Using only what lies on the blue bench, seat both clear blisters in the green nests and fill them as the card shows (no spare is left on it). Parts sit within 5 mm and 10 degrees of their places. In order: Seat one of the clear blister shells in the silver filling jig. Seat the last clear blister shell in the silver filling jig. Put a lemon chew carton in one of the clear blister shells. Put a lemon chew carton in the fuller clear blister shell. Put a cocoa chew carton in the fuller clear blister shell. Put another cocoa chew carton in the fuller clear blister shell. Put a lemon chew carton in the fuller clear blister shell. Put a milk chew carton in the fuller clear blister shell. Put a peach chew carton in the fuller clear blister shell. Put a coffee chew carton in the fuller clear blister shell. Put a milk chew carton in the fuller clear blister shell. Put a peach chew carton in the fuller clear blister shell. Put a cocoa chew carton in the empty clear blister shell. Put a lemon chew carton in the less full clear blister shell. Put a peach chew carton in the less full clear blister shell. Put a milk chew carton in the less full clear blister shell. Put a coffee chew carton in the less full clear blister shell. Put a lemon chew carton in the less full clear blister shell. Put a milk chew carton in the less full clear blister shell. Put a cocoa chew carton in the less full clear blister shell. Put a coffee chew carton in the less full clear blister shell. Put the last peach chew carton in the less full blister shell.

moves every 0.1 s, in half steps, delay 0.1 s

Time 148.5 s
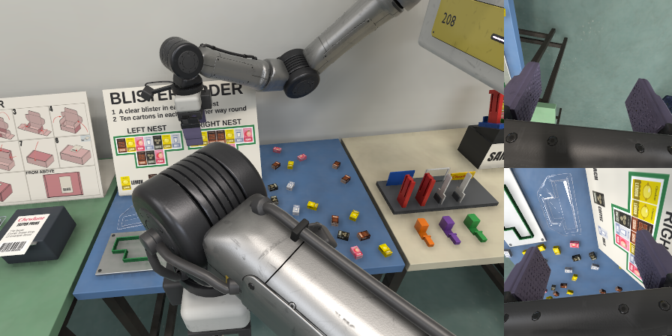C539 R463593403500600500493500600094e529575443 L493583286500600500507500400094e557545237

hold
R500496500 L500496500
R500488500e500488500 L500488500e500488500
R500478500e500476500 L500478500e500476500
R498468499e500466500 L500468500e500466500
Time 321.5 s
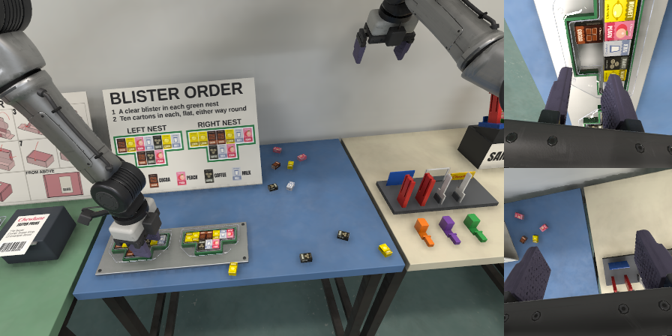C539 R578564436498593537600500506094e610548348 L439632348500600500523500597035e412509357

L597500493500538500500
L596502495500536500500
L595502493500536500500
L595500493500538500500
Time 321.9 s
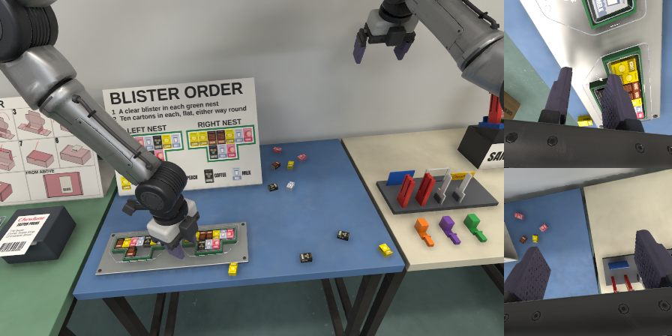C539 R578564436498593537600500506094e610548348 L460633347500600500548500588035e416516359

L597500493500538500500
L596500495500536500500
L596500495498536499500
L596500495500536500500e550548518
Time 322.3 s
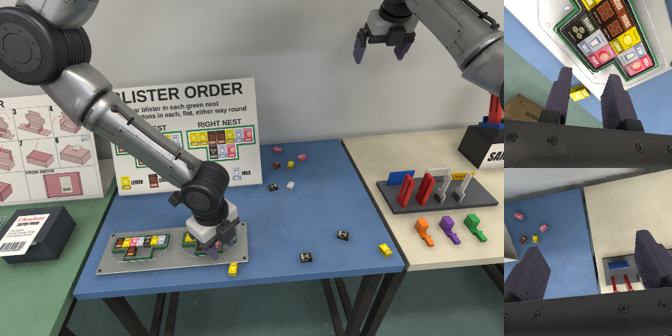C539 R579564436498593537600500506094e610548348 L480632345500600500570500571035e424526360

L596500495500536500500
L596500495500538500500
L595500493500538500500
L595500493500536500500
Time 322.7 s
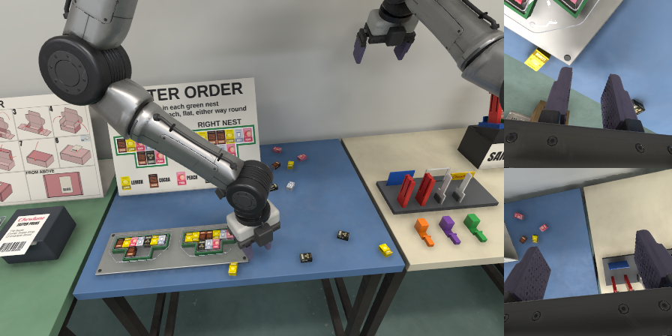C539 R578564436498593537600500506094e610548348 L500632344500600500587500549035e436536364

L593502495500536500500
L585508496500538500500
L569512496500536500500
L549514497500530500500
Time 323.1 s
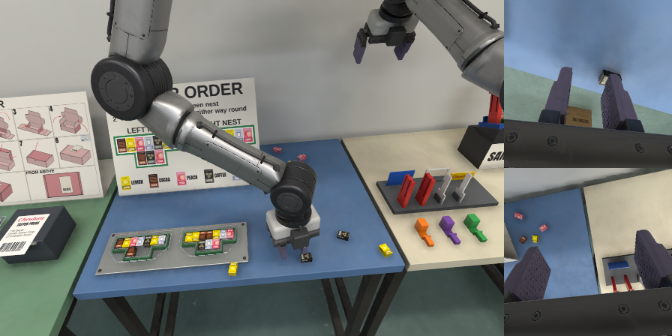C539 R579564436498593537600500506094e610548348 L519634343500600500597500523035e451545366

L533516499498522499500
L516510500500512500500
L506502500500504500500
L500500497
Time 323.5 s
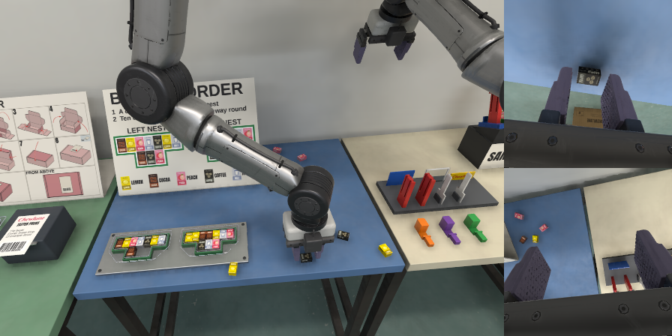C539 R579564436498593537600500506094e610548348 L525636343500600500600500510035e459548368

hold
L500502500
L503510497
L504522495
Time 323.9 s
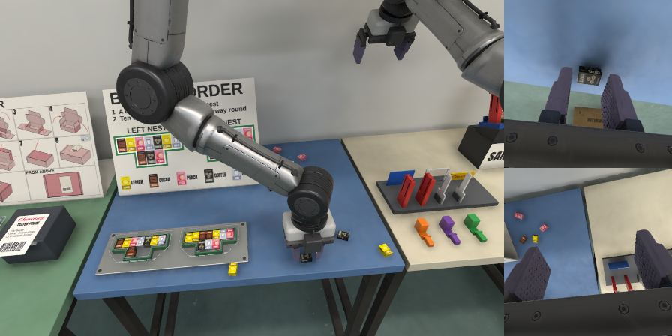C539 R578564436498593537600500506094e610548348 L525636343500600500600500510035e459548368

L503522497
L500516500
L497508500
hold
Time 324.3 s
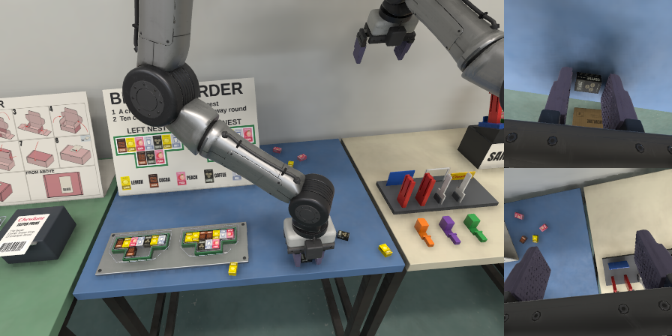C539 R578564436498593537600500506094e610548348 L526640342500600500600500510035e462549368

hold
L500500500500500500486
hold
hold
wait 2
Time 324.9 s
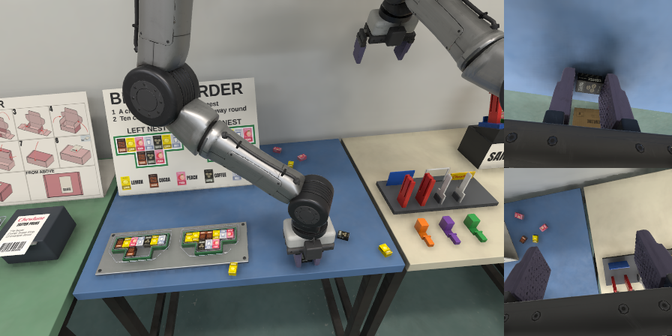C539 R578564436498593537600500506094e610548348 L525641342500600500600500510029e462549367

hold
L502498501500498500495
L502486501500496500500
L497470500500492500500
L480464502500482500500e466488500
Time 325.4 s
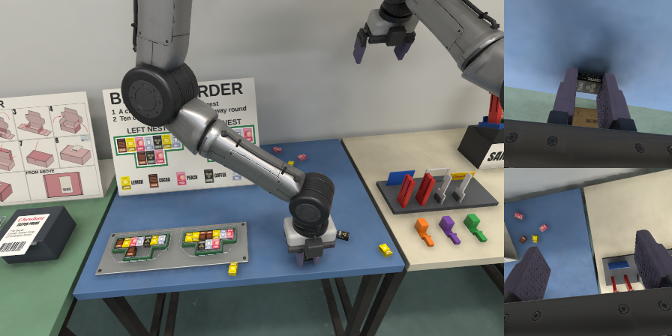C539 R579564436498593537600500506094e610548348 L526639342500600500599500512025e461549367

L462466502500472500500
L439474504500466500500
L421482504500462500500
L408490506500460500500
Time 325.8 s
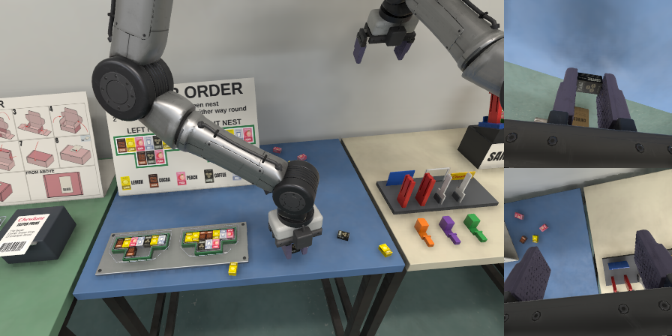C539 R579564436498593537600500506094e610548348 L516632343500600500595500532025e451545366

L405496507500462500500
L404500505500462500500
L404502505500462500500
L403500507500462500500
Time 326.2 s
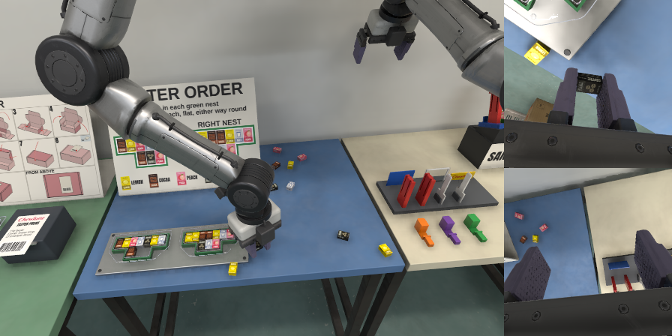C539 R579564436498593537600500506094e610548348 L496631344500600500581500558025e436536362

L404500508500462500500
L403500507500460500500e450452494
L404500505502460501500
L403500507502462501500
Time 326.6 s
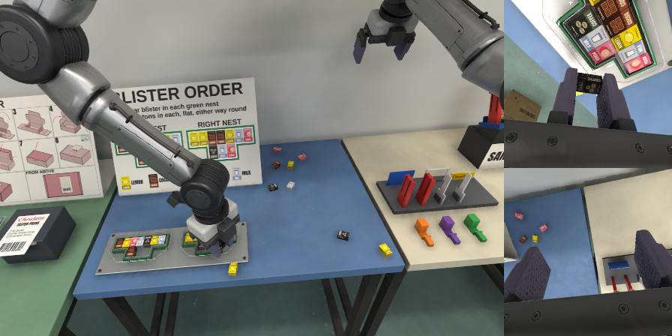C539 R579564436498593537600500506094e610548348 L475631345500600500561500579025e424525360

L404500505500462500500
L403500507500462500500
L404500505500462500500
L404500505500462500500
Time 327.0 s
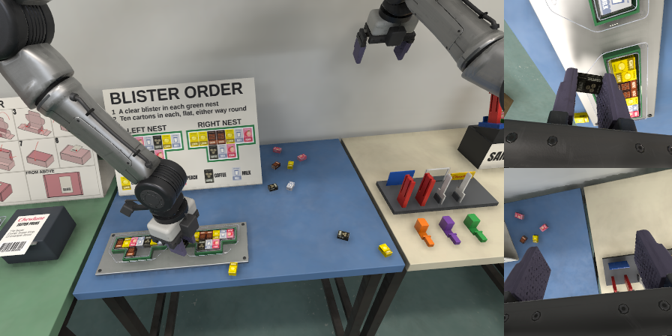C539 R578564436498593537600500506094e610548348 L457631347500600500540500592025e416515358

L405500507500462500500
L415502507500462500500
L430506506500462500500
L449510501500468500500
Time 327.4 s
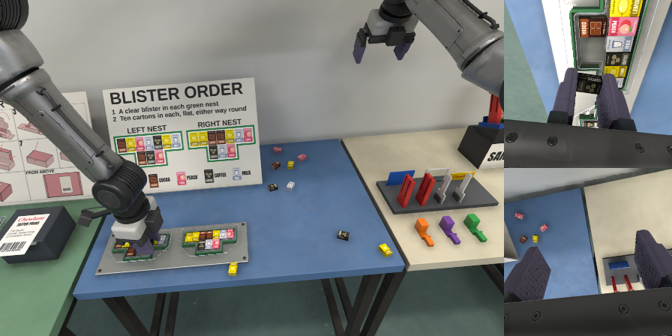C539 R578564436498593537600500506094e610548348 L436632348500600500509500600025e411508356

L467514501500476500500
L486510501500486500500
hold
hold
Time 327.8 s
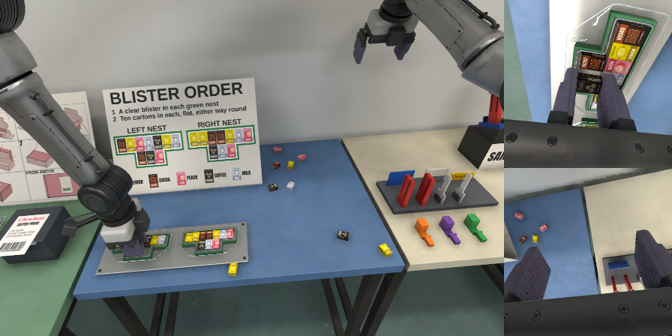C539 R579564436498593537600500506094e610548348 L430634348500600500494500600025e412508354

L500506500
L503512500
L503512500
L501510498
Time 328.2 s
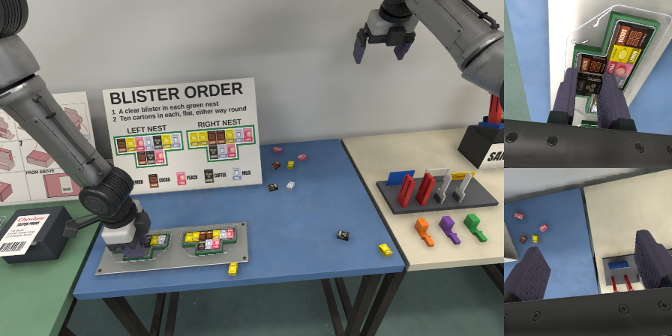C539 R579564436498593537600500506094e610548348 L430635348500600500494500600025e412509354

L497508503
L496504505500500500510
L497502503
hold
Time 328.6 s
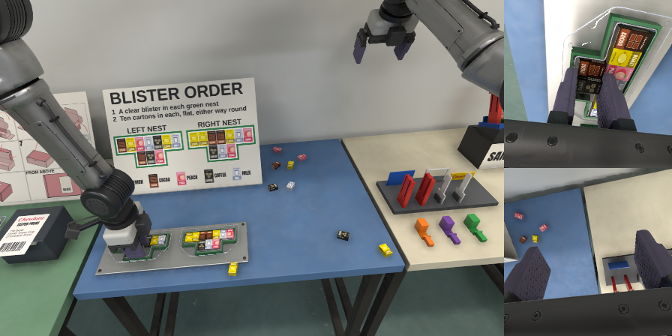C539 R579564436498593537600500506094e610548348 L430637349500600500494500600025e413510354

L500500500
hold
hold
L500498500
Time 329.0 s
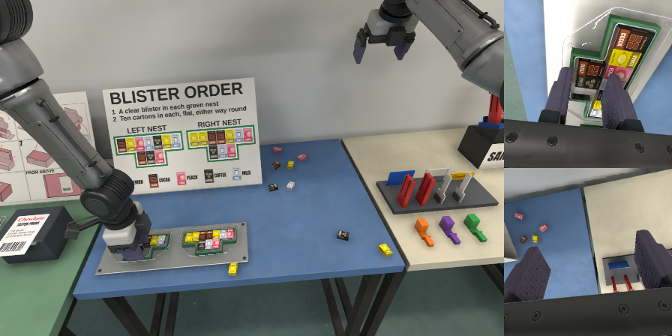C539 R578564436498593537600500506094e610548348 L430637349500600500494500600035e413510354

L508492499500504500500
L520484501500510500500
L541480504500516500500
L566482506500520500500
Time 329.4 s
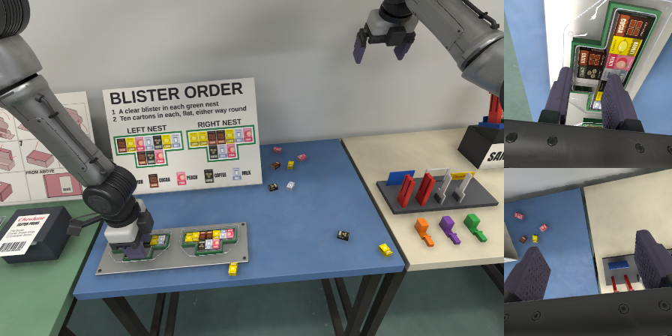C539 R578564436498593537600500506094e610548348 L431635349500600500497500600035e412509355

L590490508500522500500e509520521
L607498512500522500500
L614500517500520500500
L614500517500520500500
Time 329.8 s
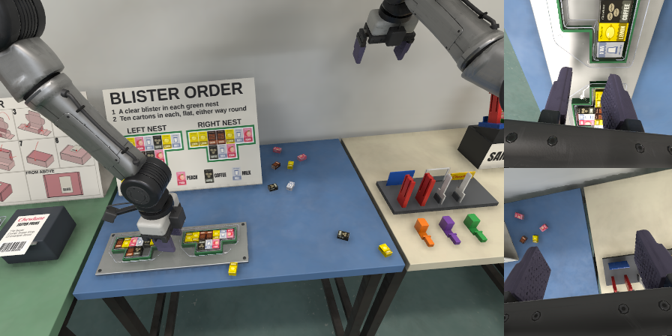C539 R578564436498593537600500506094e610548348 L449632351500600500513500599035e414513358

L611500520500522500500
L611502526500522500500
L609502532500522500500
L609500535500520500500
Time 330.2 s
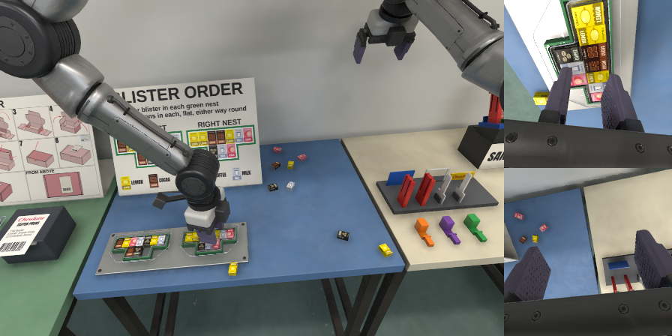C539 R578564436498593537600500506094e610548348 L476633356500600500530500595035e421523361

L606500539500520500500e551552535
L603500545500522500500
L601500554500522500500
L599500557500520500500
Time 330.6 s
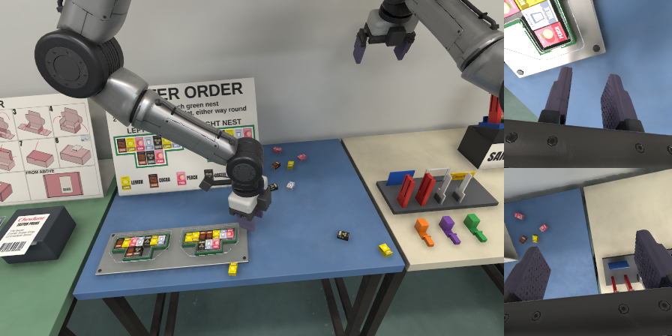C539 R578564436498593538600500506094e610548348 L498632365500600500545500589035e433534368

L592500565500520500500
L587500571500522500500
L579500580500522500500
L572500585500520500500
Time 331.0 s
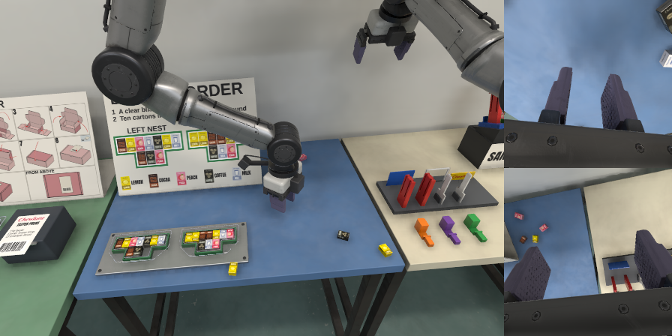C539 R578564436498593538600500506094e610548348 L517633379500600500558500581035e446543378

L562500594500520500500
L555498599498522499500e552504578
L544498606500522500500e548496580
L535500608500520500500
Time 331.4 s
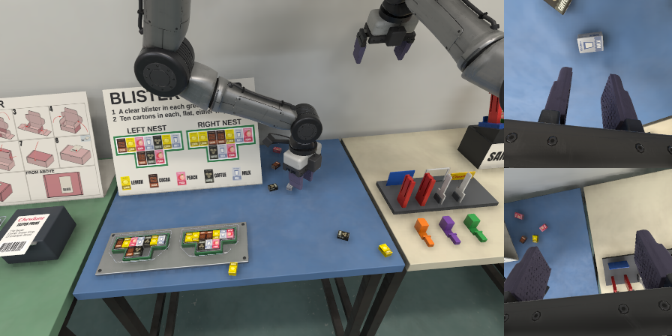C539 R578564436498593538600500506094e610548348 L530632400500600500570500571035e458546393

L526500608500520500500
L518500609500522500500
L509504601500522500500
L503512583500520500500
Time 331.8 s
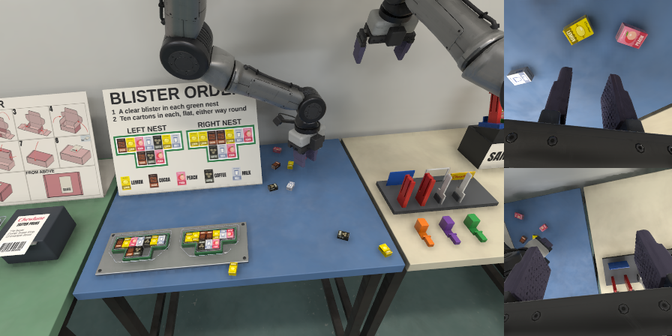C539 R579564436498593537600500506094e610548348 L535633420500600500579500561035e466543408

L501516558500516500500
L499516538501514498500
L499508520
L498502506500502500500
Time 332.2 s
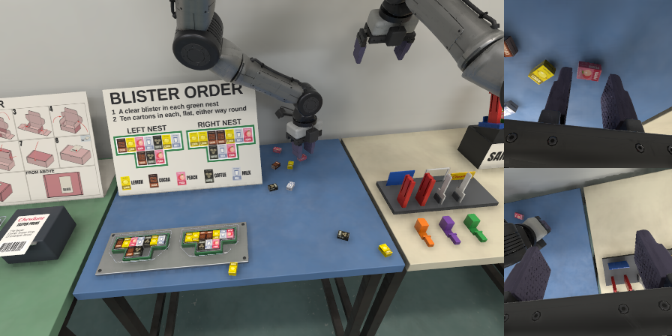C539 R579564436498593537600500506094e610548348 L535636435500600500587500549035e472541415

hold
hold
L500512500
L500524497500502500500
L500524497
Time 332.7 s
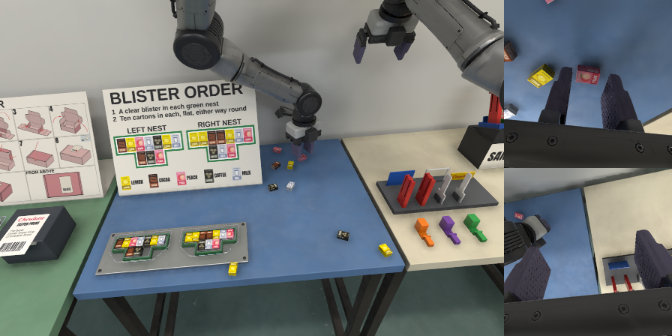C539 R578564436498593537600500506094e610548348 L535637435500600500587500549035e473541416

L498516499
L499508502
hold
hold
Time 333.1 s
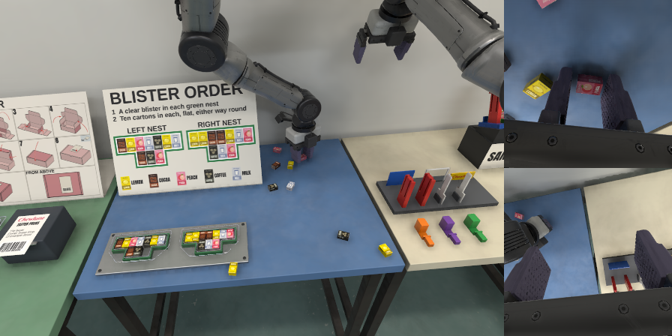C539 R578564436498593537600500506094e610548348 L535641434501600500587500548035e475542415

L500500500500500500486
hold
hold
hold
hold
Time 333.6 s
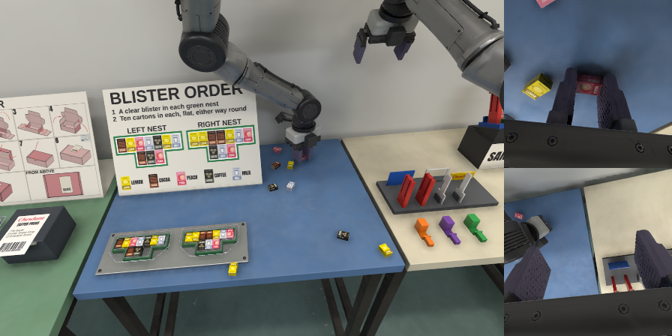C539 R578564436498593537600500506094e610548348 L535641434501600500587500548025e475542415

hold
L500498500500500500495
L500484500500498500500
L500470497500494500500
L501464480500488500500
L501466456500484500500
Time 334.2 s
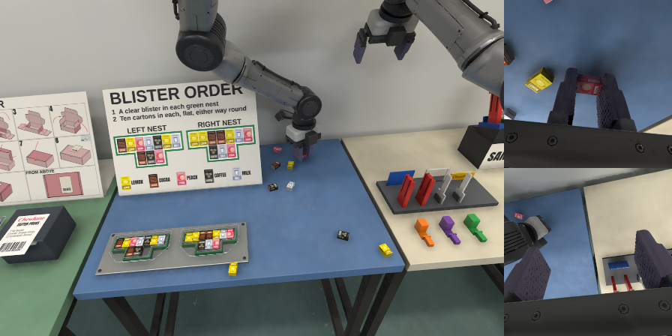C539 R579564436498593537600500506094e610548348 L535637434501600500587500550025e473541415

L499474426500482500500
L495484407500478500500
L489492392500478500500
L482498385500478500500
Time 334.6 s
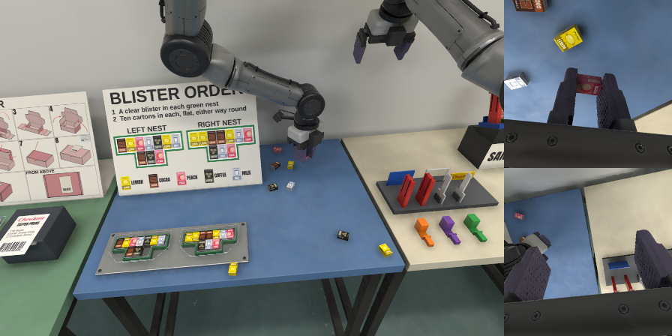C539 R578564436498593537600500506094e610548348 L535632423501600500580499560025e465543408

L472500387500478500500e462510434
L462502390500478500500
L451502396500478500500
L443502400500478500500
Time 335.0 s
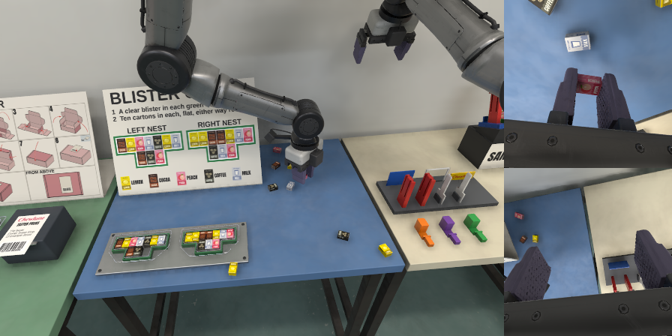C539 R579564436498593537600500506094e610548348 L529631397501600500568499574025e457545393

L432500406500478500500
L424500413498478499500
L415500421498478499500
L409500428499478502500
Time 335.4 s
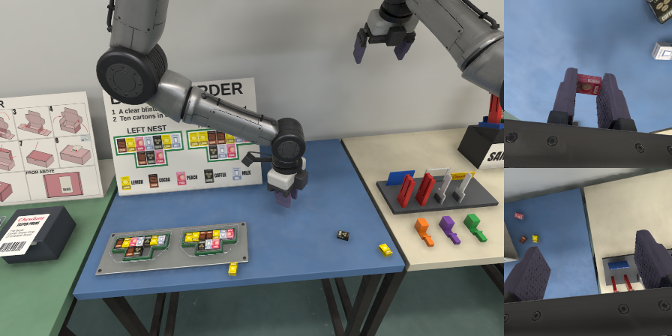C539 R579564436498593537600500506094e610548348 L516631377501600500555499584025e445542378

L405500439500478500500
L400502445500478500500
L395500451500478500500
L393500457500478500500e444448474
